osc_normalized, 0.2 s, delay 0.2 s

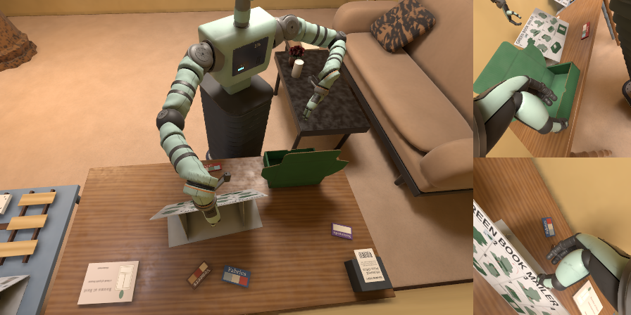R 532 -486 1070, -48 15 -87, 83 -24 -50, 30, tips 13 18 104, 18 60 105, 3 61 105. L 357 168 978, 1 0 -100, -39 92 -1, 35, tips 13 -15 104, 18 -63 105, 4 -63 105. Base. Camera 772 -571 1769, -43 32 -84, 58 82 2

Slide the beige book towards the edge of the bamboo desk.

[0.008, -0.004, -0.004, 0.000, 0.000, 0.000, 0.27, 0.000, 0.000, 0.000, 0.000, 0.000, 0.000, 0.000, 0.000, 0.000, 0.000, 0.000, 0.000, 0.000, 0.000, 0.000, 0.14, 0.000, 0.000, 0.000, 0.000, 0.000, 0.000, 0.000, 0.000, 0.000, 0.000, 0.000, 0.000]
